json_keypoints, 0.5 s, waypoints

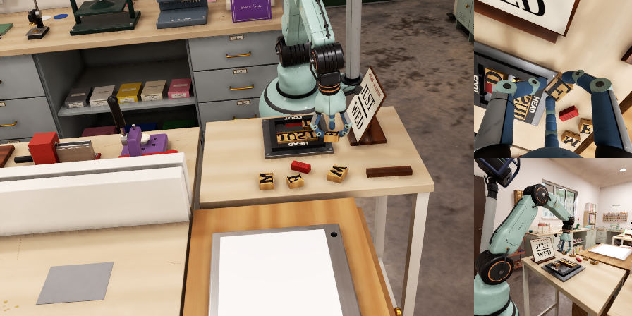R 438 162 77, -14 3 -99, 99 3 -14, 35, tips 0 -19 142, 26 9 145, -27 10 145. Base. Camera 1793 238 904, -80 -22 -55, -20 97 -10
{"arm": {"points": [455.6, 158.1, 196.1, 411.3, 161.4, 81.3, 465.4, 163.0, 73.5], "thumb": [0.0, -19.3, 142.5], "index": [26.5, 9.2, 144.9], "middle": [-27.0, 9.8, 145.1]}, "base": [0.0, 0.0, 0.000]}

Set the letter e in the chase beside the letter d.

{"arm": {"points": [404.7, 117.8, 196.6, 382.8, 87.0, 81.0, 408.7, 116.7, 75.1], "thumb": [0.0, -19.2, 142.4], "index": [12.2, 7.2, 140.2], "middle": [-11.9, 6.6, 140.0]}, "base": [-0.2, 0.0, 0.000]}
